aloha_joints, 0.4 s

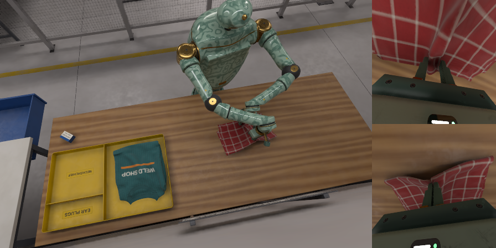R joints 84 0 -73 50 104 -112 -94, 598 -16 86, 1 1 -100, -3 -100 -1, 2. L joints 91 10 -101 88 109 -92 107, 464 -7 39, 0 -1 -100, 0 -100 1, 29. Torso joints 288. Base. Camera 811 -525 1137, -40 14 -91, 39 92 -3
[1.583, 0.168, -1.762, 1.532, 1.908, -1.604, 1.870, 0.26, 1.465, -0.008, -1.270, 0.869, 1.814, -1.963, -1.642, 0.02, 0.288, 0.000, 0.000, 0.000]

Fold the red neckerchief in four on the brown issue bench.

[1.579, 0.168, -1.763, 1.531, 1.904, -1.602, 1.868, 0.31, 1.465, -0.008, -1.270, 0.869, 1.814, -1.963, -1.642, 0.00, 0.288, 0.000, 0.000, 0.000]
